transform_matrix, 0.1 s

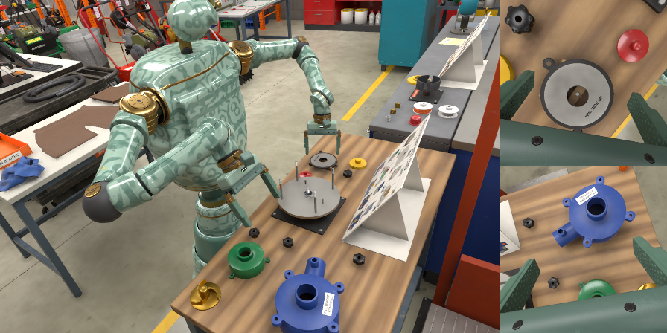R 458 -270 1142, 54 -4 -84, -7 -100 0, 110. L 344 310 928, 10 -23 -97, -92 -38 0, 110. Base. Camera 864 -778 1717, -53 63 -57, 82 56 -13
right matrix: 0.837 -0.066 0.544 0.458 -0.054 -0.998 -0.038 -0.270 0.545 0.002 -0.838 1.142; gripper: 0.110
left matrix: 0.371 -0.923 0.098 0.344 -0.895 -0.384 -0.227 0.310 0.247 -0.003 -0.969 0.928; gripper: 0.110
base: 0.000 0.000 0.000

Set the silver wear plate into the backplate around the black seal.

left matrix: 0.371 -0.923 0.098 0.345 -0.895 -0.384 -0.227 0.310 0.247 -0.004 -0.969 0.921
